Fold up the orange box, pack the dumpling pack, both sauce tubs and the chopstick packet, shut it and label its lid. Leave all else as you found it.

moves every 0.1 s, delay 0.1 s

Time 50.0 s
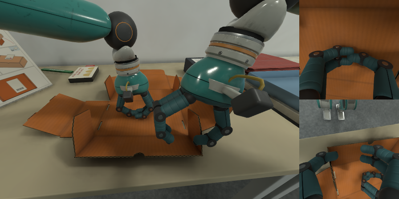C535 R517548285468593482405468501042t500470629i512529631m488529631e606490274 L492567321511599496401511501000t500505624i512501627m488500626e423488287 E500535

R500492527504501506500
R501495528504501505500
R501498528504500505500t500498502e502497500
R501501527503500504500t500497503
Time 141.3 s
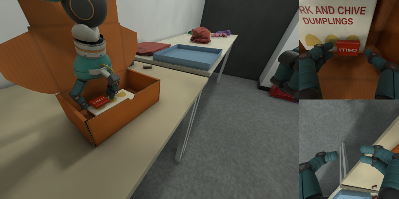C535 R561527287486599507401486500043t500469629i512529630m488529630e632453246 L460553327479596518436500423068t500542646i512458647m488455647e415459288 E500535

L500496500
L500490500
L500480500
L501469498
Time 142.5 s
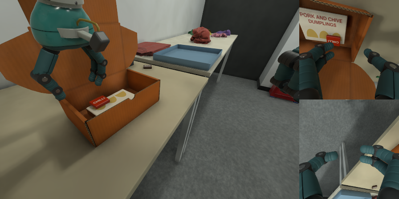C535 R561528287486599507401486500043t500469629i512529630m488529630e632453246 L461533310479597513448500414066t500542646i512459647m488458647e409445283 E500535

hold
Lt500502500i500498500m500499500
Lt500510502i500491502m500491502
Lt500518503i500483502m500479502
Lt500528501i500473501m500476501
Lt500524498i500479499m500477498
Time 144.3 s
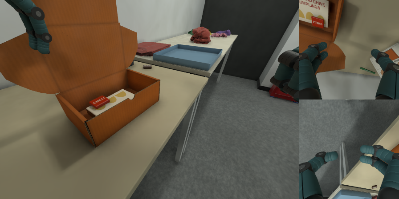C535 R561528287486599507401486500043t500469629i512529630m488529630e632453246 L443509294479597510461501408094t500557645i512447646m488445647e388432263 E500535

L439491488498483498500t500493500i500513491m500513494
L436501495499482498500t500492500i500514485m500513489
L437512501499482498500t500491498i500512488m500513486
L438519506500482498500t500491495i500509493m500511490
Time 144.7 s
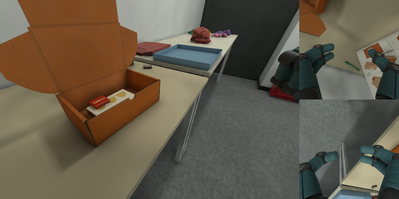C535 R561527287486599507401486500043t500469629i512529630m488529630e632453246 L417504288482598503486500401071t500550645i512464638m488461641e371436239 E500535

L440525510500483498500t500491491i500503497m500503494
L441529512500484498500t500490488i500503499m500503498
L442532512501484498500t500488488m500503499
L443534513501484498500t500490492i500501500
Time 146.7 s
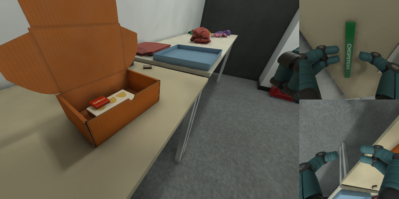C535 R561528287486599507401486500043t500469629i512529630m488529630e632454246 L330556298495600496561500421038t500528629i512473630m488473631e369460246 E500535

hold
L500506499
L500513499500501500500
L500519500
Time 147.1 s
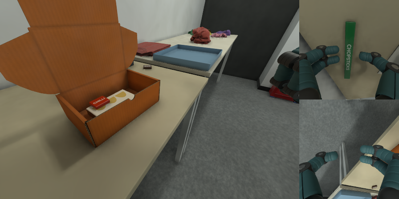C535 R561528287486599507401486500043t500469629i512529630m488529630e632454246 L330557298495600496561500421038t500528629i512473630m488473631e369461246 E500535

L501519501
L500517499
L500513499
L500507500
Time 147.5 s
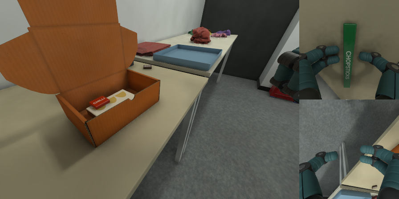C535 R561528287486599507401486500043t500469629i512529630m488529630e632454246 L330565298495600496560500420038t500528629i512473630m488473631e369466248 E500535

hold
Li500500501
hold
Lt500496500i500503501m500504500
Lt500495500i500504501m500505500
Li500505500m500505500
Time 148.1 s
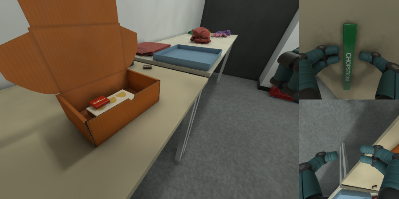C535 R561528287486599507401486500043t500469629i512529630m488529630e632454246 L330566298495600496560500420037t500528630i512474630m488474631e370467249 E500535

Lt500497500i500505500m500505500
Lt500498500i500505500m500505500
Lt500498500i500505500m500505500
Lt500497500i500504501m500505500
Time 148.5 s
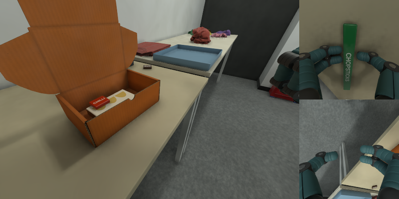C535 R561528287486599507401486500043t500469629i512529630m488529630e632454246 L330566298495600496560500420027t500523630i512479630m488480631e370467249 E500535

Lt500496500i500504501m500505500
Lt500496500i500505501m500505500
Lt500501500i500505500m500500499
Lt500500499i500501500m500501499
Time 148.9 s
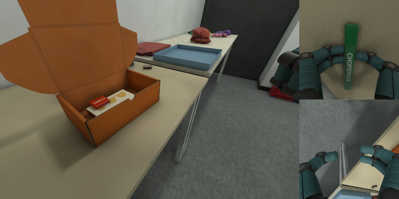C535 R561528287486599507401486500043t500469629i512529630m488529630e632454246 L330566298495600496560500420019t500520630i512484631m488485631e370467249 E500535

Lt500497498i500501499m500502499
Lt500494497i500502498m500504498
Lt500494497m500504498
hold
Lt500495498i500504499m500505499
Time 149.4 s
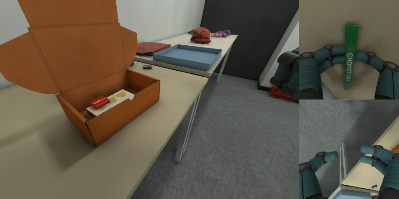C535 R561528287486599507401486500043t500469629i512529630m488529630e632454246 L330566298495600496560500420018t500520629i512485630m488485630e370467249 E500535

hold
hold
L500498500
L500494500
L499488500
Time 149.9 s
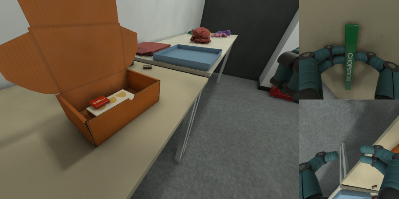C535 R561528287486599507401486500043t500469629i512529630m488529630e632454246 L330565298495600496560500420017t500520629i512485631m488486631e370467249 E500535

L499484500
L500483500
L501486500
L500492500
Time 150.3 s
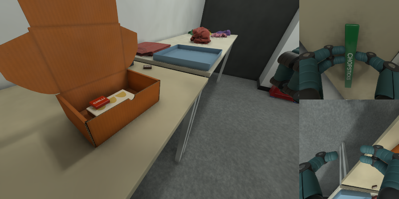C535 R561528287486599507401486500043t500469629i512529630m488529630e632454246 L330559298495600496560500420017t500520629i512485631m488486631e369463247 E500535

L500497501
hold
L500500500
hold
Li500504498m500505497
hold
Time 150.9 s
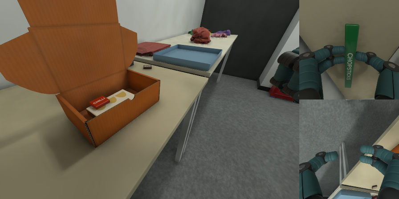C535 R561528287486599507401486500043t500469629i512529630m488529630e632454246 L330557298495600496560500420017t500520629i512485631m488486631e368461246 E500535

L500501499
hold
hold
hold
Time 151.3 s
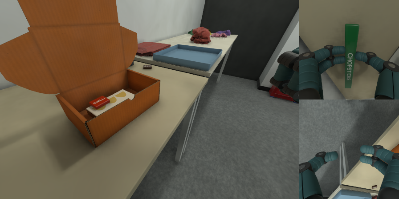C535 R561528287486599507401486500043t500469629i512529630m488529630e632454246 L330558298495600496560500420017t500520629i512485630m488486630e368461246 E500535

L511491503
L524481505
L534471508
L541466509499499500500e500474490
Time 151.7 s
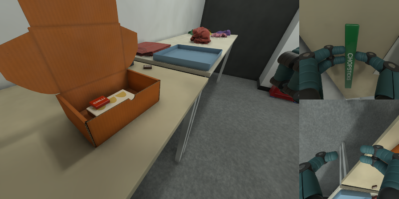C535 R561528287486599507401486500043t500469629i512529630m488529630e632454246 L337552299495600496560500420017t500520629i512485630m488486630e368457244 E500535

L545465509e501475489
L546466507499499500500
L546465505500498500500
L547466503
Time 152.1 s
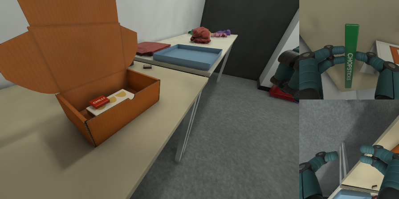C535 R561527287486599507401486500043t500469629i512529630m488529630e632453246 L357537303494600496561500421017t500520629i512485630m488486630e368447239 E500535

L547467501499498499500
L548469500499498499500
L549470498500498500500
L550471496500498500500
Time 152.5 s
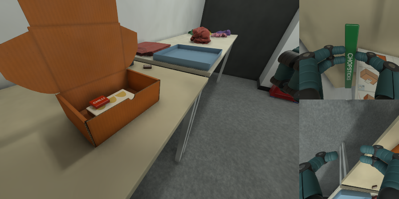C535 R561528287486599507401486500043t500469629i512529630m488529630e632453246 L378523303495600496564500423017t500520629i512485630m488486630e368442236 E500535

L550473494499498499500e505490504
L551475493499498499500e508488509
L552477492499497500500
L553480491499497500500
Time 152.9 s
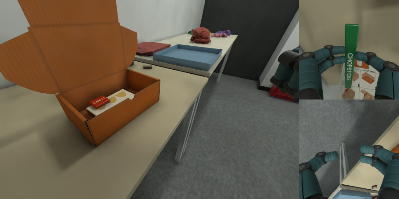C535 R561527287486599507401486500043t500469629i512529630m488529630e632453246 L400511301495600496566500425017t500520629i512485630m488486630e370438237 E500535

L554483491500497500500
L555489490500497499500
L556494493499497499500e519487528
L556499496499496499500e525487532
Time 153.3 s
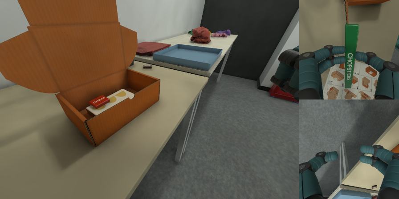C535 R561527287486599507401486500043t500469629i512529630m488529630e632453246 L424504297495600496570500428017t500520629i512485630m488486630e375434245 E500535

L555506502500496500500e530491537
L554513508500497500500e534495540
L551519515500497499500e538500541
L547522521500497499500
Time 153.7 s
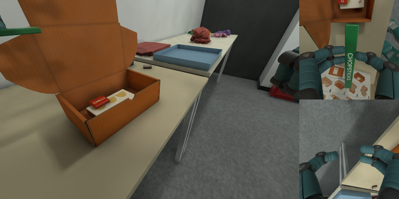C535 R561528287486599507401486500043t500469629i512529630m488529630e632453246 L448508299495600495573500432017t500520629i512485630m488486630e388430261 E500535

L542525528500497499500
L538527533
L534528537500499500500
L531528540501499500500t500496499m500505497
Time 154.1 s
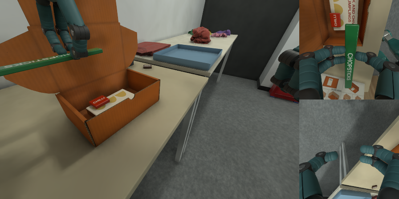C535 R561527287486599507401486500043t500469629i512529630m488529630e632453246 L466519311495600494575500434017t500520629i512485630m488486630e406434278 E500535

L528528542501499499500
L524528542501499499500e539526519
L519530538
L514531532
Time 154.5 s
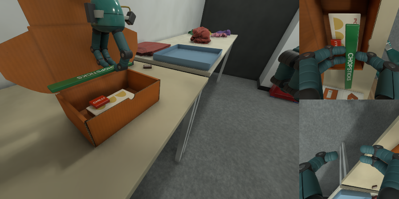C535 R561527287486599507401486500043t500469629i512529630m488529630e632453246 L478532329496600494577500436017t500520630i512486630m488486630e423446288 E500535

L507534521
L501534512
L498533505
L498531501
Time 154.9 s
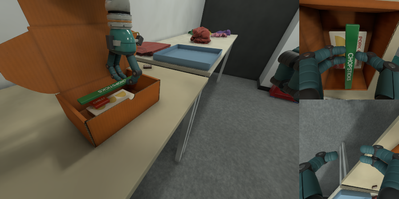C535 R561528287486599507401486500043t500469629i512529630m488529630e632453246 L480546337496600494577500436017t500520630i512486630m488486630e433459292 E500535

L499526500500499500500e505514501
L500521500
L500514500
L499509500
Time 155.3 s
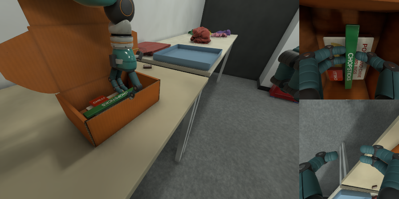C535 R561527287486599507401486500043t500469629i512529630m488529630e632453246 L480557337496600494577500436017t500520630i512486630m488486630e435465292 E500535

hold
L500501500
hold
Lt500494497i500502499
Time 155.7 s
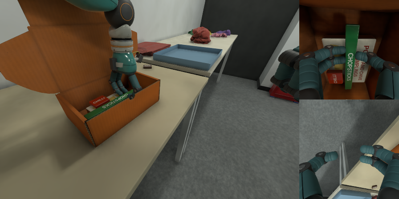C535 R561527287486599507401486500043t500469629i512529630m488529630e632453246 L480558337496600494577500436017t500520630i512486630m488486630e436467292 E500535

Lt500496498m500503498
Lt500499500i500501500m500501500
Lt500501500i500499500m500499500
Lt500503500i500498500m500498500
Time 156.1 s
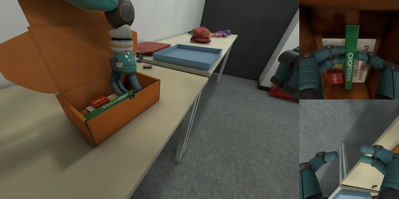C535 R561527287486599507401486500043t500469629i512529630m488529630e632453246 L480558337496600494577500436018t500521630i512485630m488486630e436467292 E500535

Lt500504500i500497500m500497500
Lt500505500i500496500m500496500
Lt500505499i500492500m500492500
Lt500503499
